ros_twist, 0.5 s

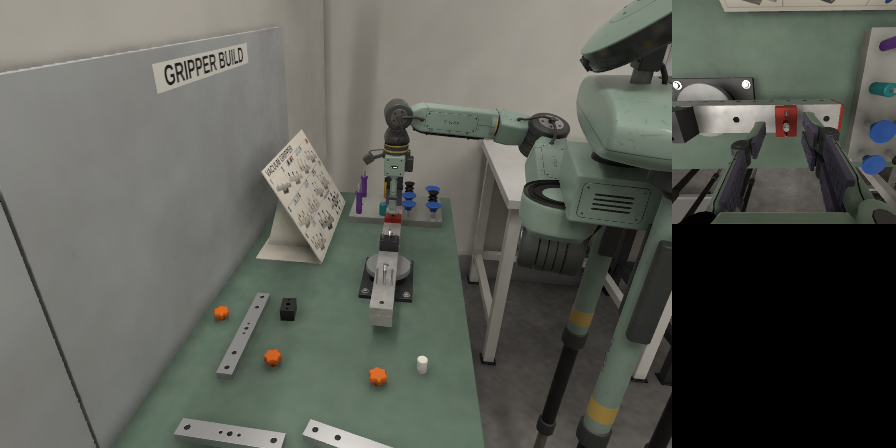R 593 -265 149, 0 0 -100, 16 -99 0, 46. Base. Camera 355 824 644, 31 -84 -45, -94 -35 -1

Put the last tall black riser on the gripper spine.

twist: {linear: {x: 0.085, y: 0.205, z: 0.022}, angular: {x: 0.00, y: 0.00, z: -0.79}}
gripper: {position: 0.052}
cmd_vel: {linear: {x: 0.000, y: 0.000}, angular: {z: 0.000}}
